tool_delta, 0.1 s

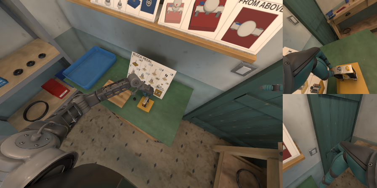R 415 233 134, 0 82 57, 100 0 -1, 96, tips 15 -12 123, 21 106 124, 4 106 125, -13 107 122. L 54 704 325, 0 100 1, -99 0 10, 0, tips 16 -36 123, 16 -57 125, 7 -44 67, -10 -41 59. Base. Head 31 64. Camera 845, 0 90 44, 100 0 0

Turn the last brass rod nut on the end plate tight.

R500500500 L501499500500500552500t500493498i501507498m500500497r500499498 B500500500
